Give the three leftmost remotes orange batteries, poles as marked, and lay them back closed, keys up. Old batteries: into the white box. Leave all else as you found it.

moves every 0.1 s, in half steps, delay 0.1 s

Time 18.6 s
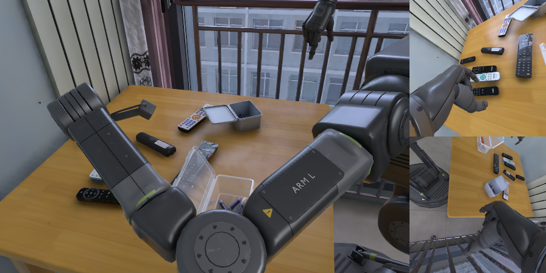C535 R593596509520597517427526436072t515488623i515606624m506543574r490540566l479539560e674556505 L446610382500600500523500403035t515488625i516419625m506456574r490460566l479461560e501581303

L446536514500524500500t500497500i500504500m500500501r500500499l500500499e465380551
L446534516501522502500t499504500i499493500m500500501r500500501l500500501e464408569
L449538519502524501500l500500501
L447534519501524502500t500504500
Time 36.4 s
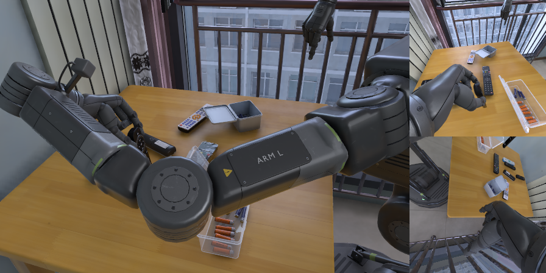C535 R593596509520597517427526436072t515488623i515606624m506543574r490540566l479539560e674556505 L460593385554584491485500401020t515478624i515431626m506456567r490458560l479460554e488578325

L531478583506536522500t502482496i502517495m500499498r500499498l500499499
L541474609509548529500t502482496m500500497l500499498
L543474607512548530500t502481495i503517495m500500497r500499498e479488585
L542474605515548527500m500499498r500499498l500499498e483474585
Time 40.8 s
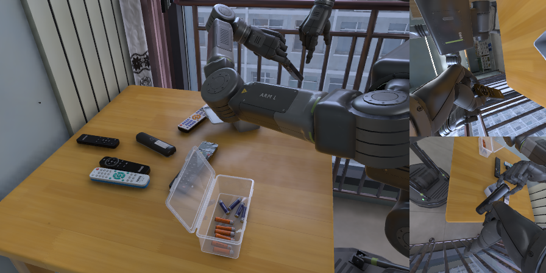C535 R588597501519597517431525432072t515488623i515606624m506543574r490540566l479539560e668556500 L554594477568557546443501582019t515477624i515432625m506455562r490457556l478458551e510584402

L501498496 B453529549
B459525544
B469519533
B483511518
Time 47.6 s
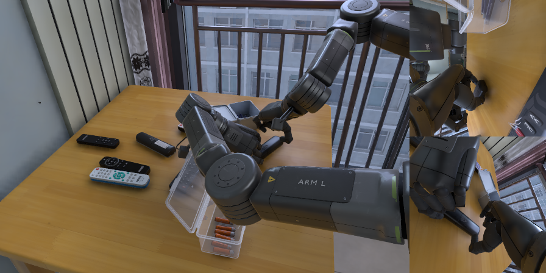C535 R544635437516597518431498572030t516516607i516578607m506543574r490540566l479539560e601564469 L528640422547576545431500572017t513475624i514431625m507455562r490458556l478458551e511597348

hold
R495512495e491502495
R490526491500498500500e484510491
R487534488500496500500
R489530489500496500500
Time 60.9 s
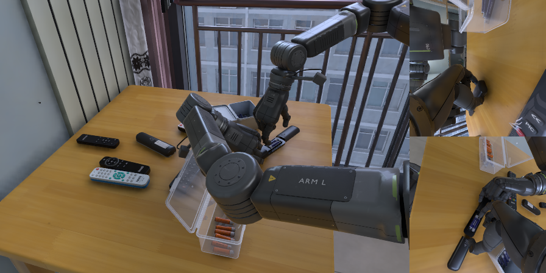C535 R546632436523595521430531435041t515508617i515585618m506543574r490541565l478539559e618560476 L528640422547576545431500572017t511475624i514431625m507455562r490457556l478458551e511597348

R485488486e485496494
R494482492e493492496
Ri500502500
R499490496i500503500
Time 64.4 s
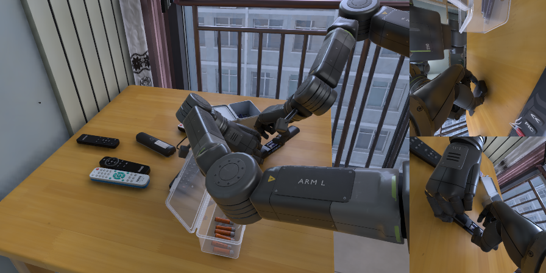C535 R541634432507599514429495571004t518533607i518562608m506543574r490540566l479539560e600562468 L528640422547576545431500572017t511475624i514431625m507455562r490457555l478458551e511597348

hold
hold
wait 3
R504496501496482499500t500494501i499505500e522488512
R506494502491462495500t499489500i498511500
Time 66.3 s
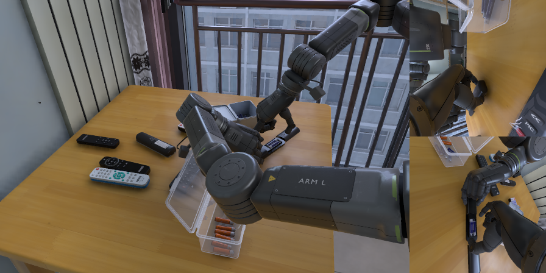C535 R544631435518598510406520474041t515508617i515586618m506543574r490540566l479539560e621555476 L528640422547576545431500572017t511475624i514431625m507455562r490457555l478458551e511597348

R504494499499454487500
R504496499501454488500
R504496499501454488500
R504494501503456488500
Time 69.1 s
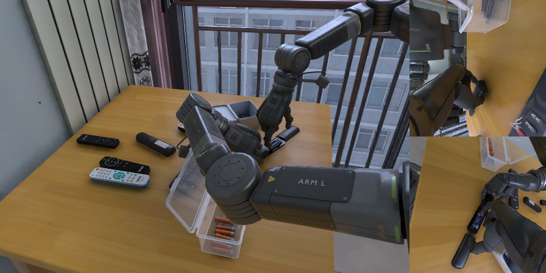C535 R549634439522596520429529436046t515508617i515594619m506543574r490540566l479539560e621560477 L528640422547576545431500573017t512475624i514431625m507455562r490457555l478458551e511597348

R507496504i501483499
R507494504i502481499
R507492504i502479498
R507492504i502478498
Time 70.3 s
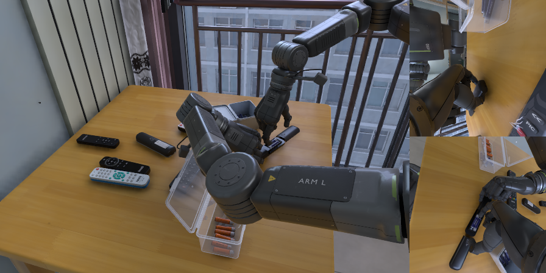C535 R546632436523595520429531436041t515508617i515585618m506543574r490540566l479539560e617557475 L528640422547576545431500573017t512475624i514431625m507455562r490457555l478458551e511597348

R485488486
R495482495
R499484498
hold
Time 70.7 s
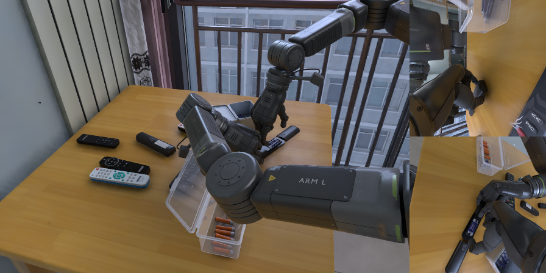C535 R544630435523595521429531436041t515508617i515584618m506543574r490540566l479539560e615557475 L528640422547576545431500573017t512475624i514431625m507455562r490457555l478458551e512597348

Ri499502500
hold
Ri499503500
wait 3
Ri500503499
hold
hold
R499498496499518504500t500505493i500496492
R497498495497536510500t501511489i501490489
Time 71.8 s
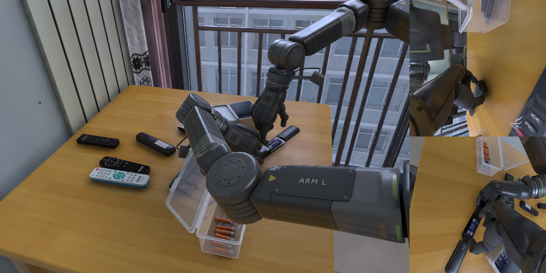C535 R544630435523595520429531437040t515508617i515584618m506543574r490540566l479539560e615557475 L528640422547576545431500573017t512475624i514431625m507455562r490457555l478458551e512597348

R497500497498546514500t501512490i501490491
R497502497499546512500t501510495i501491496
R499504498501546513500t501509499i501490500e510486501
R499504498501546513500t501509500i501489500
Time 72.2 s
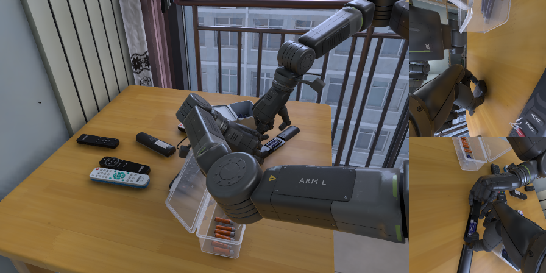C535 R543631434520597512411523462020t516522606i517571607m506543574r490540566l479539560e619555476 L528640422547576545431500572017t512475624i514431625m507455562r490457555l478458551e512597348

R499504496503546513500i501495500 Lt508460483
R499502498503548511500t501504500i501495500
R499502496503548511500i500497499
R499504496505546512500t500506496i502487494m500500498r500500498l500500498
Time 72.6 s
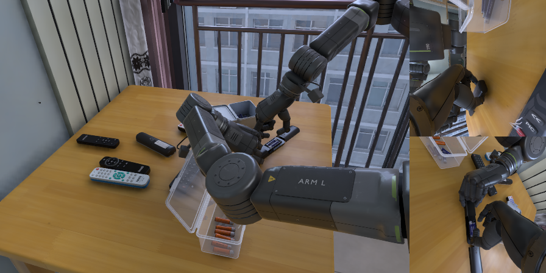C535 R543632434515599508401515493008t518530607i518563608m506543574r490540566l479539560e620554476 L528640422547576545431500572017t512475624i514431625m507455562r490457555l478458551e511597348

R497504495507546512500t500499500i500499500m500501500r499500500l501500500
R497504495508546510500t500502499i500498500l501500500e470502490
R497504495508548508500t500499502i499506503m500500501r500500501l500500501
R499502496508548508500
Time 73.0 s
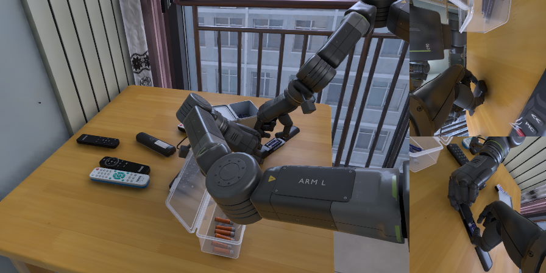C535 R542633433509599508404507526003t518532605i519558606m506544574r490540566l479539559e616556475 L528640422547576545431500572017t512475624i514431625m507455562r490457555l478458551e511597348

R499504496510546509500t500500501
R497504495510546509500
R496504493511548507500e441508471
R497502495511544505500
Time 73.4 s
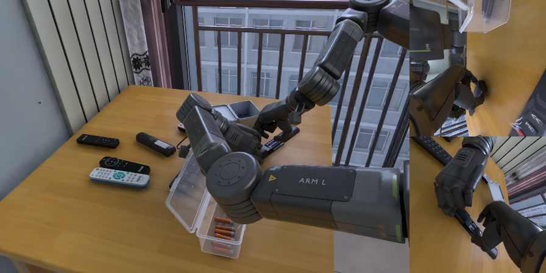C535 R541634433506599512418499557005t518533607i518561608m506543574r490540566l479539560e607558471 L528640422547576545431500572017t512475624i514431625m507455562r490457555l478458551e512597348

R499500498508528502500
hold
hold
hold
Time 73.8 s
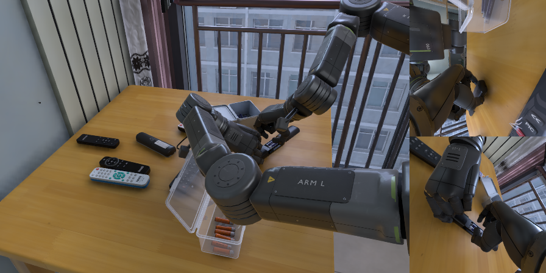C535 R541634432507599515428495569005t518533607i518562608m506543574r490540566l479539560e600558467 L528640422547576545431500572017t512475624i514431625m507455562r490457555l478458551e511597348

R501500498
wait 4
R502496501496482499500t500494501i499505500
R503494503491464495500t499489500i498511500
R507492506489454493500t498485502i498515500e558486530
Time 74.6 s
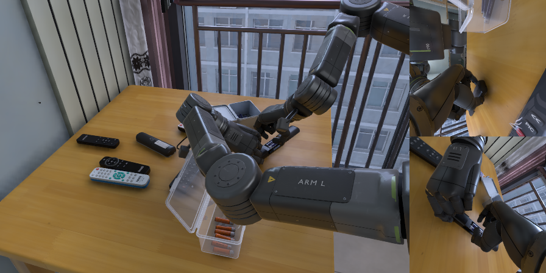C535 R541634432507599514425496566006t518532607i518563608m506543574r490540566l479539560e601558468 L528640422547576545431500572017t512475624i514431625m507455562r490457555l478458551e511597348

R505494504489452493500t497484506i498517507e555486526
R503494503489452493500t497487509i499511509
R503494503490454491500i499508508
R505494504492454492500t500497504
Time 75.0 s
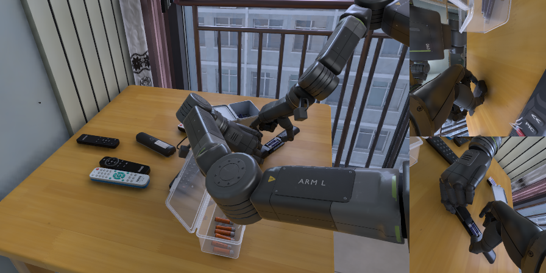C535 R542633433509599509406505534037t514511614i515583616m506543574r490540566l479539560e614556474 L528640422547576545431500572017t512475624i514431625m507455562r490457555l478458551e511597348

R503492503492452490500t501498502
R503494503494452490500e524486504
R503494503494454490500
R504494501495454488500
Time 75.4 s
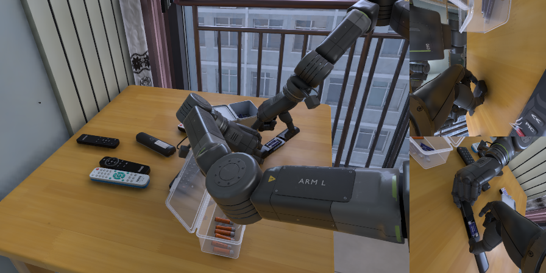C535 R543632434513599508401512505041t515508617i515586618m506543574r490540566l479539560e619554476 L528640422547576545431500572017t512475624i514431625m507455562r490457555l478458551e511597348

R504494501497454487500
R502494501497452487500
R504492501499452487500
R504494501499454487500
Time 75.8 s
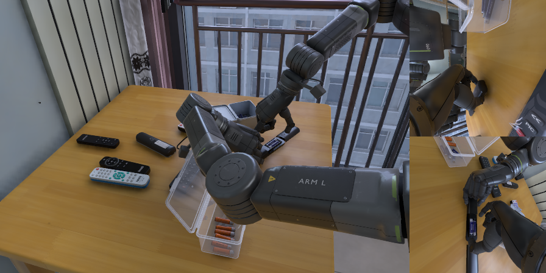C535 R544631435518598510406520473041t515508617i515586618m506543574r490540566l479539560e621553476 L528640422547576545431500572017t512475624i514431625m507455562r490457555l478458551e511597348

R504494501501454488500
R504496499501452488500
R504494499503456488500e481506495
R502496499502472492500
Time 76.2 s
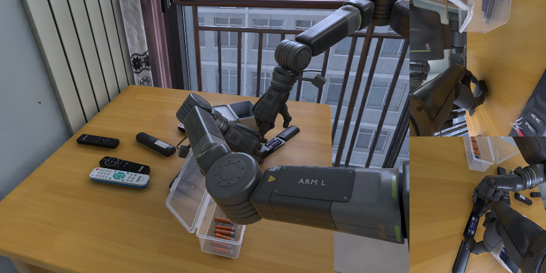C535 R545630436522596517422528445041t515508617i515586618m506543574r490540566l479539560e618555475 L528640422547576545431500572017t512475624i514431625m507455562r490457555l478458551e511597348

hold
R501498498500498500500
hold
hold
R501510498
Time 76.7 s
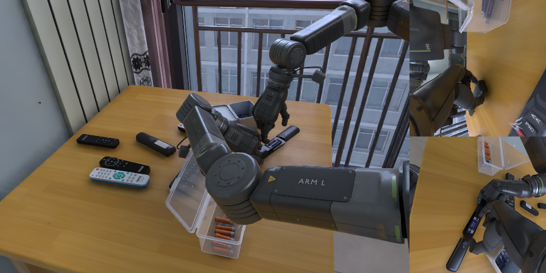C535 R545630436523595521430531435041t515508617i515586618m506543574r490540566l479539560e617555475 L528640422547576545431500572017t512475624i514431625m507455562r490457555l478458551e511597348

R501520498
R501520498
R500514500
R501512498
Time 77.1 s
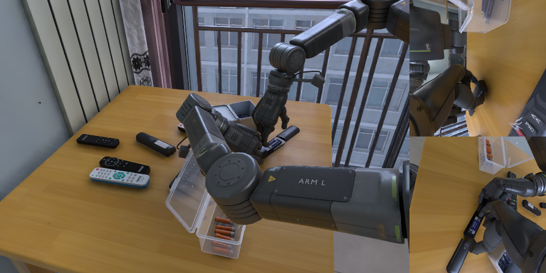C535 R545633436523595521430531435041t515508617i515586618m506543574r490540566l479539560e616557475 L528640422547576545431500572017t512475624i514431625m507455562r490457555l478458551e511597348

R501510498
R504506501
R509504507
R512502509i500501501
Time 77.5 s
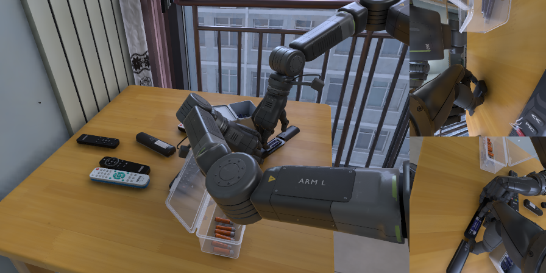C535 R545635436522595520430530435041t515508617i515585618m506543574r490540566l479539560e616558475 L528640422547576545431500572017t512475624i514431625m507455562r490457555l478458551e511597348

R512502509
R514502510e510496503
R514502510
R514504510i501497501
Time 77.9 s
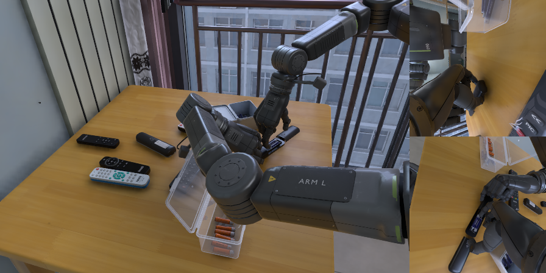C535 R547635438522596520430530435043t515508617i515589618m506543574r490540566l479539560e619558476 L528640422547576545431500572017t511475624i514431625m507455562r490457555l478458551e511597348

R514504510i501495501
R512502509i501492501
R511500507i501490500
R509498507i501488500
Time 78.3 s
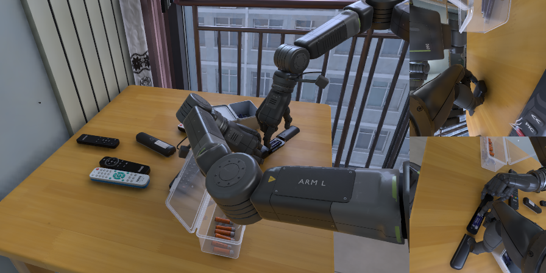C535 R548634439521596520430529435045t515508617i515593619m506543574r490540566l479539560e621558477 L528640422547576545431500572017t511475624i514431625m507455562r490457555l478458551e511597348

R507496504i501486500
R507496504i501484499
R507494504i501482499
R507494504i502481499
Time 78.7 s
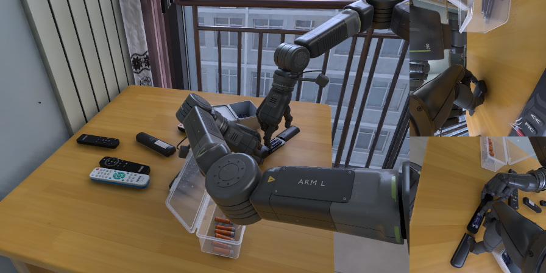C535 R548634439522596520430530435045t515508617i515594618m506543574r490540566l479539560e621557477 L528640422547576545431500572017t511475624i514431625m507455562r490457555l478458551e511597348

R507492504i502480498
R505494504i502478498
R502496501i502478498
R502500501i502479498
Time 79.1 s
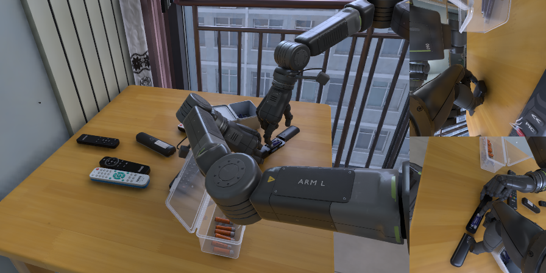C535 R548632439522596520430529435043t515508617i515590618m506543574r490540566l479539560e621557477 L528640422547576545431500572017t511475624i514431625m507455562r490457555l478458551e511597348

R502502501
R497502497i502483498
R490502491
R485502486i501489499
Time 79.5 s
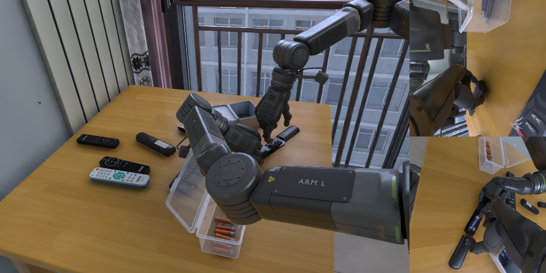C535 R546631437522596520430529435038t515508617i516578617m506543574r490540566l479539560e618556476 L528640422547576545431500572017t511475624i514431625m507455562r490457555l478458551e512597348

R484500483i500495500
R489492489i500500501e480490490
R495486495i500503501
R501484498i499511501
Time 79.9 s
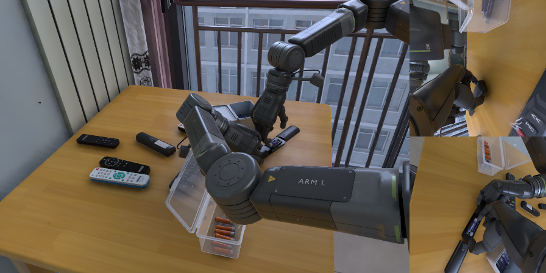C535 R544631435523595520430531436034t515508617i516572617m506543574r490540566l479539560e615556474 L528640422547576545431500572017t511475624i514431625m507455562r490457555l478458551e511597348

R501492496i499512501
Lt510460483
hold
Ri500503500
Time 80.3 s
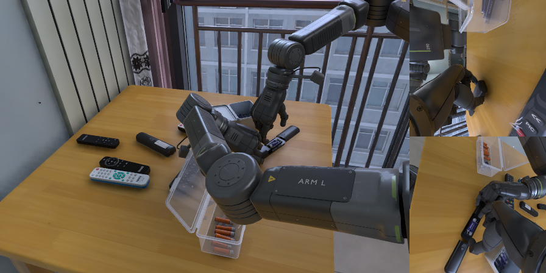C535 R544630435523595521430531436040t515508617i515584619m506543574r490540566l479539560e615555474 L528640422547576545431500573017t512475624i514431625m507455562r490457555l478458551e511597348

Ri500503500
Ri500503500
Ri500503500
hold
Ri500503499
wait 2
R499498498499518504500t500505493i500496492
R497500497499538510500t501511489i501490489
R495502496499548512500t501511490i501490491
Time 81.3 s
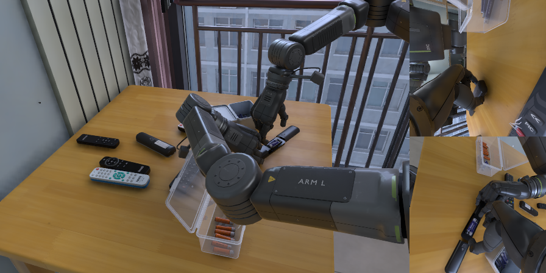C535 R544630435523595519427530438038t515510616i516583616m506543574r490540566l479539560e616555474 L528640422547576545431500573017t512475624i514431625m507455562r490457555l478458551e511597348

R497504495499548512500t501510495i501490497
R499502498501548513500t501509499i501490500e511480499
R499502498501548513500t501509500i501489500
R497502497503548513500i501495500
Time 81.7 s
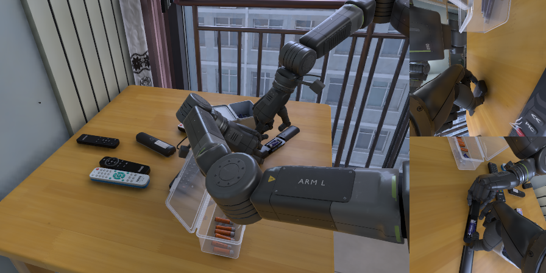C535 R543631434519597511408522466018t516523606i517569608m506543574r490540566l479539560e619552475 L528640422547576545431500572017t512475624i514431625m507455562r490457555l478458551e511597348

R499504496503548511500t501504500i501495500
R499504496505548512500i500497499
R499504496505548512500t501506496i502487494m500500498r500500498l500500498
R497504495506550510500t500500499i500499500m500500501r500499500l501500500
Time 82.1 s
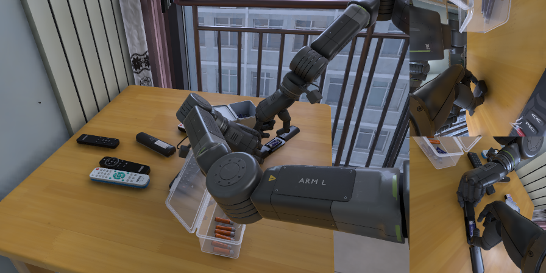C535 R542632434514599508401514499007t517530607i518562608m506543574r490540566l479539560e619551475 L528640422547576545431500572017t512475624i514431625m507455562r490457555l478458551e512597348

R497502495508550510500t500502499i500498500m500500501r500499500e468502489
R497502495508550510500t500499502i499506503r500500501l500500501
R498504493510550509500
R498504493511548507500
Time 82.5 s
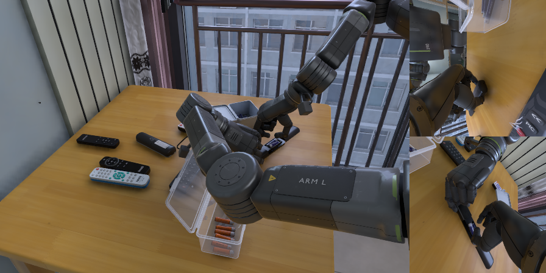C535 R542633433509599508406506533003t518533605i518558607m506543574r490540566l479539560e613552473 L528640422547576545431500572017t512475624i514431625m507455562r490457555l478458551e512597348

R498504493511548507500
R497504495511550507500e444506470
R497504495511546505500
R497500495508530502500
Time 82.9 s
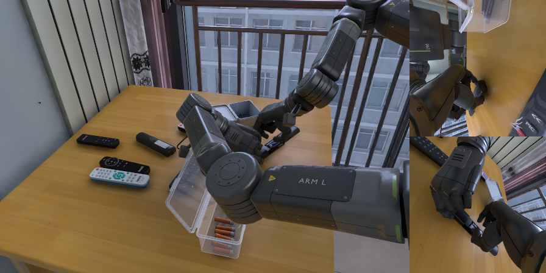C535 R541634432507599512423498564005t518532606i518561608m506543574r490540566l478539560e602555468 L528640422547576545431500572017t512475624i514431625m507455562r490457555l478458551e512597348

hold
hold
R502500501
hold
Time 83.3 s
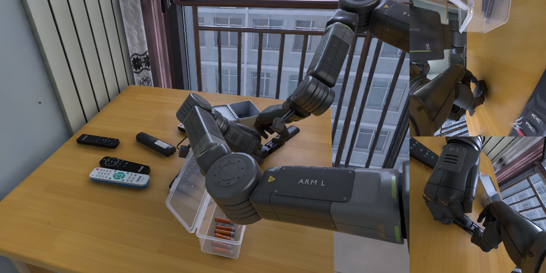C535 R541634432508599514432495573005t518532606i518561608m506543574r490540566l478539560e597555465 L528640422547576545431500572017t512475624i514431625m507455562r490457555l478458551e511597348

hold
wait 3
R501512498
R502526499
R502530499
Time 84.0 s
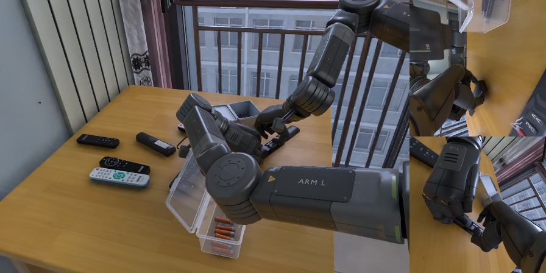C535 R541635432508599514432495573005t518532606i518561608m506543574r490540566l478539560e597556465 L528640422547576545431500572017t512475624i514431625m507455562r490457555l478458551e511597348

R501522498
R501512498
R500504500
hold
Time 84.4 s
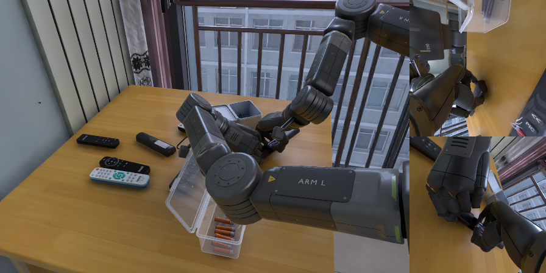C535 R541640432508599514432495573005t518532606i518561608m506543574r490540566l478539560e596559465 L528640422547576545431500572017t512475624i514431625m507455562r490457555l478458551e511597348

hold
Rt500503500i500497500
Rt500505500i501495500
hold
Ri501495500
Rt500499499i500499499
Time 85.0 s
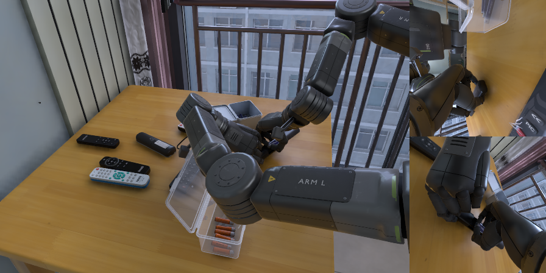C535 R541640432508599514432495573000t518536607i519558608m506543574r490540566l478539560e596559465 L528640422547576545431500572017t512475624i514431625m507455562r490457555l478458551e511597348

Rt500501498i500497498m500500497r500500498l501500498
Ri500498498r500500497
Rt500503499i500497499m500500497r500500497l501500497
R501498498m500500497r500500497
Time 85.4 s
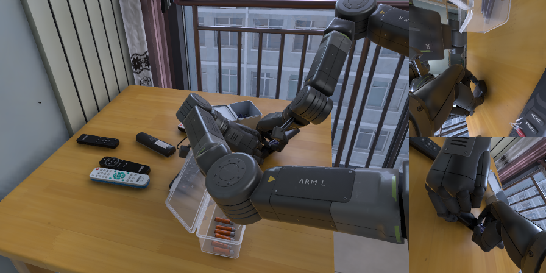C535 R541640432508599514432495573000t518535606i519557607m506543572r490540565l479539558e596560465 L528640422547576545431500572017t512475624i514431625m507455562r490457555l478458551e511597348

Rm500500497r500500497l500500498
Rm500500497r500500497l500500498
Rt501503499m500500497l500500498
R501494498t501506497i501494497r500501498l500501498
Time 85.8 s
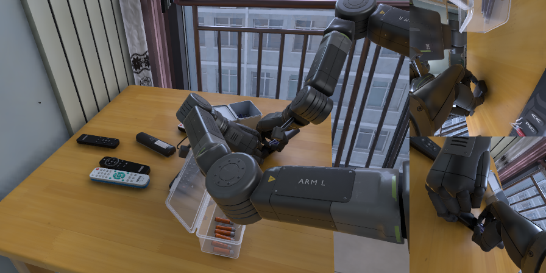C535 R541640432508599514432495573000t517535606i519557607m506543568r490540561l479539555e596559465 L528640422547576545431500572017t512475624i514431625m507455562r490457555l478458551e511597348

R501488498t502510495i502491495m500501498
R501482498i502490495m500501498r500501498l500501498
R501480498t501507497i501493497m500501498r500501498e502482499
R500470500t500505498i500495498m500501498l500501498
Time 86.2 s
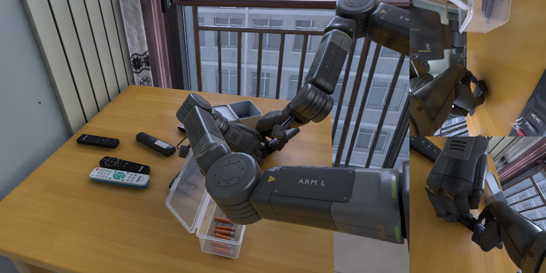C535 R541638432508599514432495573000t518535606i519556608m507544565r490541558l479540553e597558465 L528640422547576545431500572017t512475624i514431625m507455562r490457555l478458551e511597348

R499454502t500505497m500501498r499501498
R493440519496498505500l500501499
R482434545491496512500r499501499
R471438569485496517500e580482541
